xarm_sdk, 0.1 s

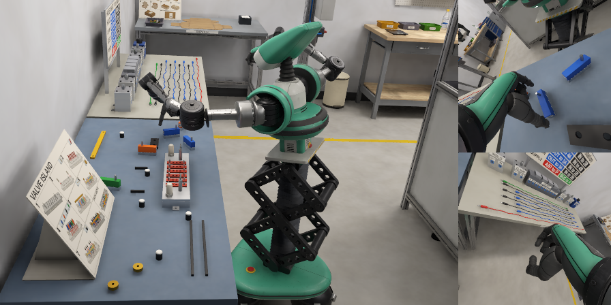R 375 -422 224, 0 2 -100, 100 0 0, 12, tips 17 27 106, 17 66 108, 6 43 74, -10 40 66, -21 40 59. L 525 175 77, 0 0 -100, 63 78 0, 60, tips 16 5 125, 15 -98 126, 6 -44 74, -10 -40 66, -22 -39 59. Base. Camera -523 1863 897, 36 -82 -44, -90 -43 7
right.set_servo_cartesian([375.4, -421.7, 223.8, 179.9, -0.9, 89.7])
right.set_gripper_position(108)
right.move_thumb(17.1, 27.4, 106.4)
right.move_index(17.4, 66.1, 107.5)
right.move_middle(6.4, 43.2, 74.0)
right.move_ring(-9.5, 40.1, 65.7)
right.move_little(-21.3, 39.5, 59.5)
left.set_servo_cartesian([525.2, 175.4, 76.6, 179.9, 0.2, 141.1])
left.set_gripper_position(534)
left.move_thumb(16.0, 4.7, 125.0)
left.move_index(14.8, -97.6, 125.9)
left.move_middle(6.2, -43.7, 74.0)
left.move_ring(-9.8, -40.2, 65.8)
left.move_little(-21.6, -39.1, 59.0)
base.move(0.0, 0.0, 0.0)

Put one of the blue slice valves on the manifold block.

right.set_servo_cartesian([375.5, -421.7, 223.8, 179.9, -0.9, 89.7])
right.set_gripper_position(112)
right.move_thumb(17.1, 27.5, 106.3)
right.move_index(17.3, 66.0, 107.4)
right.move_middle(6.4, 43.3, 74.1)
right.move_ring(-9.5, 39.4, 65.7)
right.move_little(-21.1, 39.5, 59.5)
left.set_servo_cartesian([525.1, 175.2, 75.6, 179.9, 0.2, 140.6])
left.set_gripper_position(547)
left.move_thumb(15.8, 5.5, 125.0)
left.move_index(14.9, -99.3, 125.9)
left.move_middle(6.2, -43.6, 74.0)
left.move_little(-21.1, -39.2, 58.7)
base.move(0.0, -0.1, 0.0)
